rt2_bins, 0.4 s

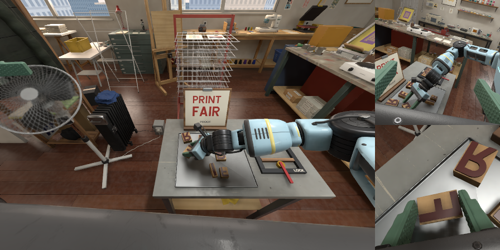R 466 17 36, 32 58 -75, 87 -49 0, 58. L 275 291 456, 36 -93 -7, -93 -36 -1, 110. Base. Camera 124 5 542, 71 4 -71, 6 -100 0

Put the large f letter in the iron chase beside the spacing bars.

0 128 127 146 128 128 128 140 128 128 128 128 128 128 0 128 128 128
